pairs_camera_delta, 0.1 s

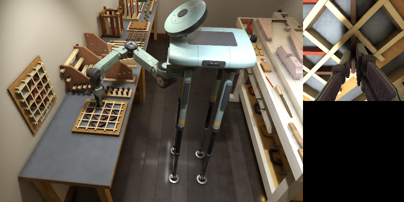R -363 11 1587, 2 75 67, -62 -51 59, 7. Base. Camera 1133, -1 -74 -68

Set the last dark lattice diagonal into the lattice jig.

position x=+0 y=+4 z=+3 rotation rx=+0.1 ry=+0.0 rz=+0.0 grip=-7 | base forward=+0 left=+0 turn_left=+0.0
